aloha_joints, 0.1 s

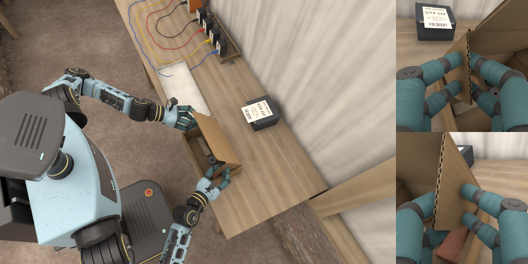R joints -8 43 -31 129 -16 -28 148, 477 -106 129, 87 43 -25, 40 -90 -17, 0, tips 18 -9 131, 19 6 130, -19 6 130, -19 -8 131. L joints 2 53 -36 138 -2 -44 151, 467 110 160, 84 -40 -37, -35 -91 21, 0, tips 19 8 131, 19 -7 130, -19 -7 129, -19 7 131. Torso joints 702. Base. Camera 283 -329 1101, 16 38 -91, 90 -43 -1
[0.043, 0.918, -0.628, 2.412, -0.038, -0.766, 2.643, 0.00, 0.019, 0.008, 0.131, 0.019, -0.007, 0.130, -0.019, -0.007, 0.129, -0.019, 0.007, 0.131, -0.143, 0.758, -0.544, 2.259, -0.273, -0.490, 2.580, 0.00, 0.018, -0.009, 0.131, 0.019, 0.006, 0.130, -0.019, 0.006, 0.130, -0.019, -0.008, 0.131, 0.702, 0.000, 0.000, 0.000]

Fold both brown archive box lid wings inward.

[-0.146, 0.875, -0.558, 2.387, -0.255, -0.599, 2.630, 0.00, 0.019, -0.003, 0.126, 0.019, 0.005, 0.126, -0.019, 0.005, 0.124, -0.019, -0.007, 0.123, -0.285, 0.659, -0.461, 2.201, -0.482, -0.294, 2.572, 0.00, 0.018, -0.010, 0.131, 0.019, 0.007, 0.130, -0.019, 0.007, 0.130, -0.019, -0.009, 0.131, 0.702, 0.000, 0.000, 0.000]
